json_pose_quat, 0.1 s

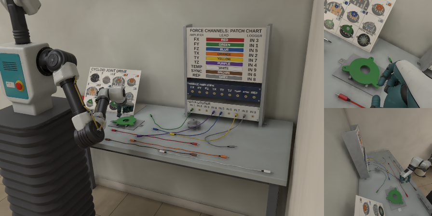R 344 -240 111, 9 26 -96, 100 1 10, 10, tips 17 29 107, 18 65 107, 7 44 74, -10 40 66, -21 39 60. Base. Camera -931 -1096 736, 84 40 -36, 41 -91 -5
{"arm": {"position": [0.344, -0.240, 0.111], "rotation": [0.058, -0.693, -0.708, -0.125], "gripper": 0.010, "thumb": [0.017, 0.029, 0.107], "index": [0.018, 0.065, 0.107], "middle": [0.007, 0.044, 0.074], "ring": [-0.010, 0.040, 0.066], "little": [-0.021, 0.039, 0.060]}, "base": [0.000, 0.000, 0.000]}

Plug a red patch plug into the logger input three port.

{"arm": {"position": [0.343, -0.242, 0.110], "index": [0.018, 0.064, 0.107]}, "base": [0.000, 0.005, 0.000]}
